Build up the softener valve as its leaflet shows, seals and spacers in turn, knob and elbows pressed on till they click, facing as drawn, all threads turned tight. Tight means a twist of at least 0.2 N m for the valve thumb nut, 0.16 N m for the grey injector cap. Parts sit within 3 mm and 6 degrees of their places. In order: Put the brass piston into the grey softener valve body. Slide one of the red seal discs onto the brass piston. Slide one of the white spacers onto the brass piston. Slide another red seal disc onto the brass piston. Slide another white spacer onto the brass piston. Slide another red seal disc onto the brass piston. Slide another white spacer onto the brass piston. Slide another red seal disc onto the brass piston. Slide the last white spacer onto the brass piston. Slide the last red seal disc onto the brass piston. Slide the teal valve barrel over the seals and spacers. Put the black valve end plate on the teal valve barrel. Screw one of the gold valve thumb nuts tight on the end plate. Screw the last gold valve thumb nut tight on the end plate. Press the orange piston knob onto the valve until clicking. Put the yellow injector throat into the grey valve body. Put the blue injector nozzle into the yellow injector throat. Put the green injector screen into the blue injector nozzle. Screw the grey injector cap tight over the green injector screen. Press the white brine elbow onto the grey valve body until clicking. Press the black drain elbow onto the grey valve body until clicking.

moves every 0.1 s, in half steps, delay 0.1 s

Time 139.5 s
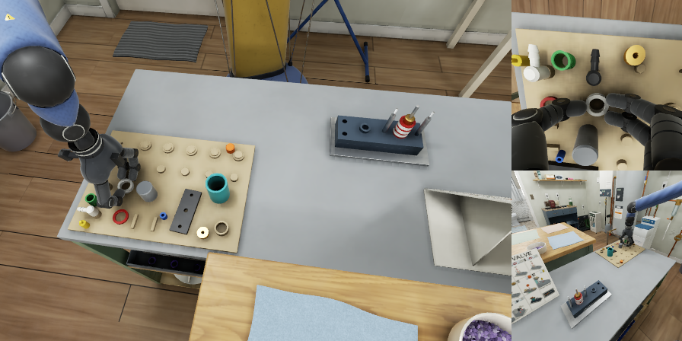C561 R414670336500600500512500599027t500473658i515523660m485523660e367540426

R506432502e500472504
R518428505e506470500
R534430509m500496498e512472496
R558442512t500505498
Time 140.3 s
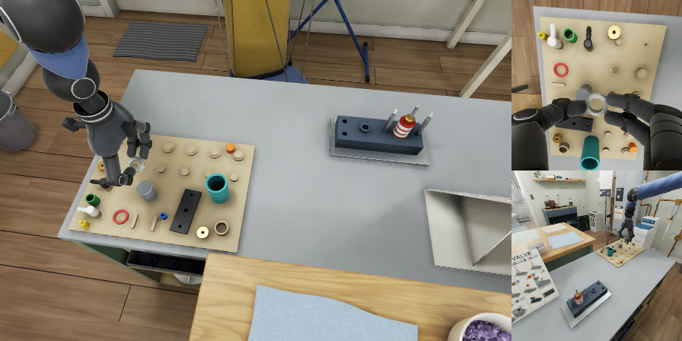C561 R435648340500600499512501599027t500473659i515523660m485523660e373530423

R603482523e549488468
R603482523e551490468
R603482523e551496468
R603482521e555496468
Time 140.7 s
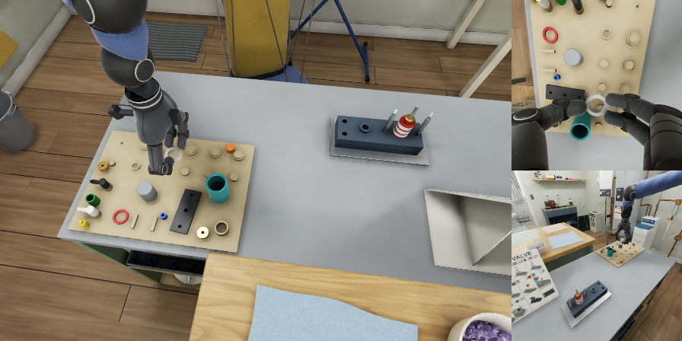C561 R457645344500600499512501599027t500473659i515523660m485523660e384527417

R603482521e559496468
R603482521e559496470
R603482521e561498470
R603482523e567490472
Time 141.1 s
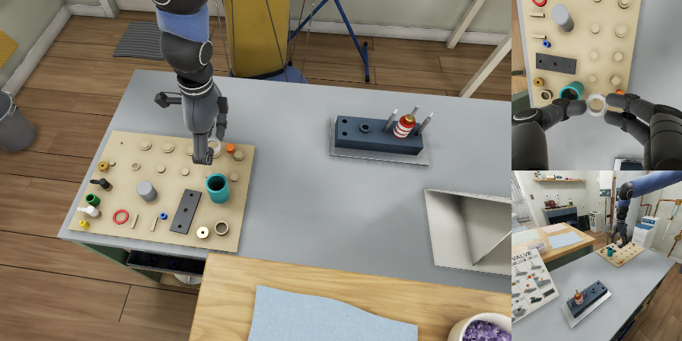C561 R479642349500600499512501599027t500473659i515523660m485523660e397525410

R603482523e577468475
R603480521e579468477
R603480521e575484478
R603482521e573496478
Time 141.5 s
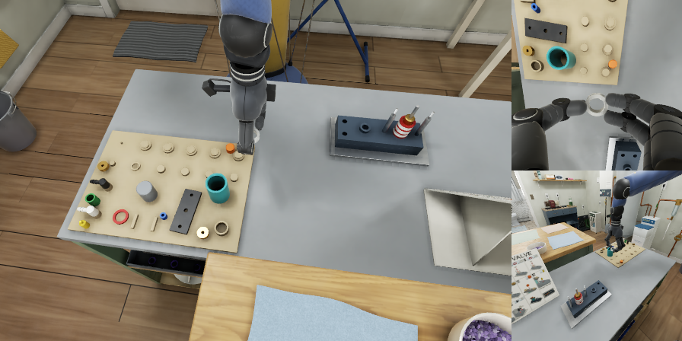C561 R502638353500600499512501599027t500473659i515523660m485523660e414519405

R603484521e575498480
R603484523e577500481
R603484523e582502483
R603482523e582498487
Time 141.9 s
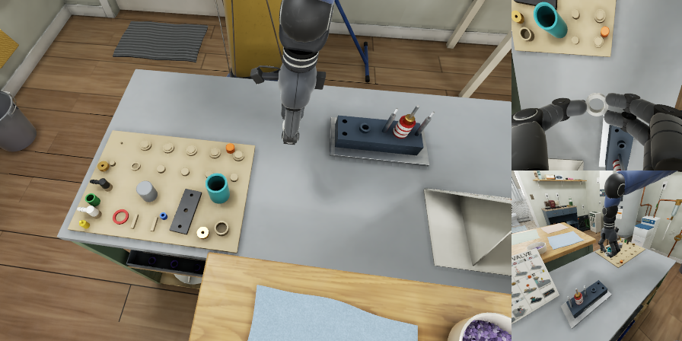C561 R524635358500600500512500599027t500473659i515523660m485523660e432517402

R603482523500500498500e590482493
R603482521e594470499
R601480521e594478501
R601482523
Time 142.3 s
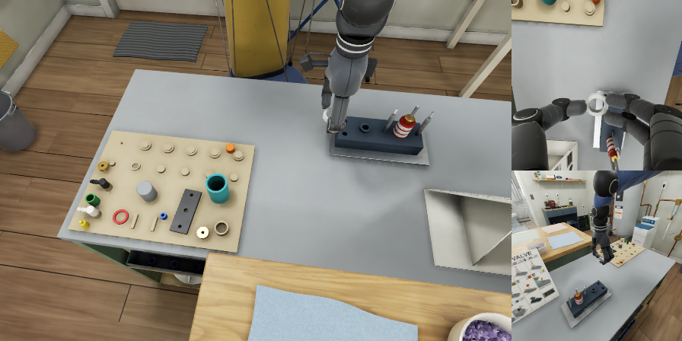C561 R546632362500600500512500599027t500473659i515523660m485523660e452512402

R601482521
R603482521
R603482523
R601486523e596504511
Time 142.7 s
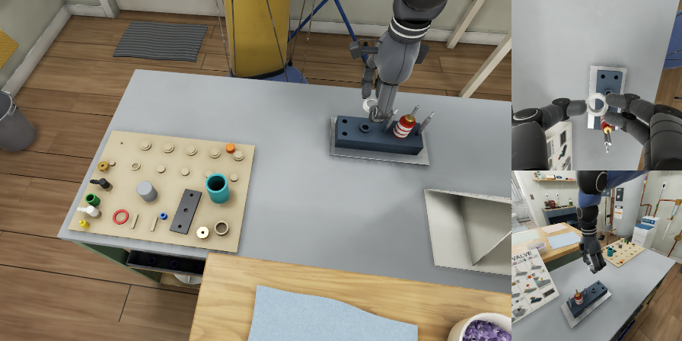C561 R569629367501600500512500599027t500473659i515523660m485523660e472512403

R599490521
R587502519
R569518516
R544532511
